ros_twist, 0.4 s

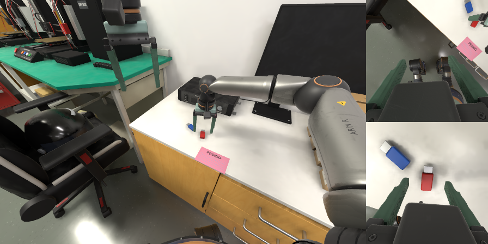R 517 -220 38, 0 -2 -100, -42 -91 2, 68. L 474 10 313, 0 0 -100, 0 -100 0, 80. Camera 122 -21 468, 73 -18 -66, -25 -97 0

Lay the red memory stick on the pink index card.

right_twist: {linear: {x: 0.001, y: -0.001, z: -0.049}, angular: {x: 0.00, y: 0.00, z: 0.00}}
right_gripper: {position: 0.046}
left_twist: {linear: {x: 0.000, y: 0.000, z: 0.000}, angular: {x: 0.00, y: 0.00, z: 0.00}}
left_gripper: {position: 0.080}
